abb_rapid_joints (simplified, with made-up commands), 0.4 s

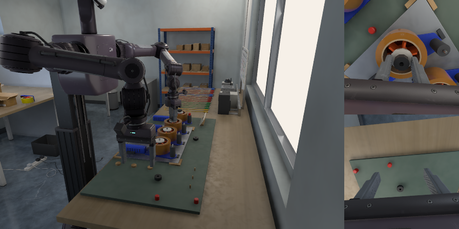R joints 119 73 -127 99 -79 6 24, 441 -423 179, 0 0 -100, -100 0 0, 84. L joints 90 53 -109 114 -72 -8 13, 404 217 95, 0 0 -100, 69 -73 0, 36. Torso joints 793. Base. Camera 698 -1017 551, -22 92 -32, 97 23 -1
T_ROB_R: MoveAbsJ [118.7,72.8,-126.9,99.3,-79.4,6.4,24.4], v10, fine, tool0;
T_ROB_R: g_MoveTo 84.4;
T_ROB_L: MoveAbsJ [89.6,53.5,-108.6,114.3,-72.4,-8.0,13.1], v10, fine, tool0;
T_ROB_L: g_MoveTo 35.8;
Set_torso [793.4];
Set_base [0.0,0.0,0.0];

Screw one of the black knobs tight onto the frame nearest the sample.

T_ROB_R: MoveAbsJ [118.3,72.8,-127.0,99.2,-78.9,6.2,24.4], v10, fine, tool0;
T_ROB_L: MoveAbsJ [85.0,53.9,-103.6,113.7,-74.7,-10.0,63.6], v50, fine, tool0;
Set_torso [796.1];
Set_base [0.0,0.1,0.0];
